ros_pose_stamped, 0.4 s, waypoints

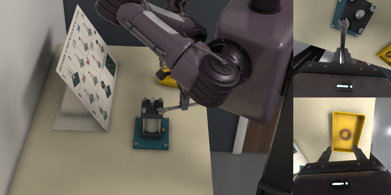R 448 -285 934, 0 0 -100, -91 -43 0, 70. L 264 -37 994, 1 -1 -100, 71 -70 2, 13. Base. Camera -228 1002 1995, 40 -65 -65, -85 -53 2
right_pose: {position: {x: 0.4484, y: -0.2851, z: 0.9338}, orientation: {x: -0.844, y: 0.536, z: 0.000, w: 0.002}}
right_gripper: {position: 0.0703}
left_pose: {position: {x: 0.2638, y: -0.0371, z: 0.9941}, orientation: {x: 0.922, y: 0.386, z: 0.003, w: 0.007}}
left_gripper: {position: 0.0126}
base: {forward: 0.0000, left: 0.0000, turn_left: 0.000}

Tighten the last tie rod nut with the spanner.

right_pose: {position: {x: 0.4482, y: -0.2847, z: 0.9343}, orientation: {x: -0.844, y: 0.536, z: -0.001, w: 0.001}}
left_pose: {position: {x: 0.2470, y: -0.0169, z: 0.9936}, orientation: {x: 0.971, y: 0.239, z: 0.003, w: 0.003}}
left_gripper: {position: 0.0000}
base: {forward: -0.0001, left: 0.0000, turn_left: 0.000}
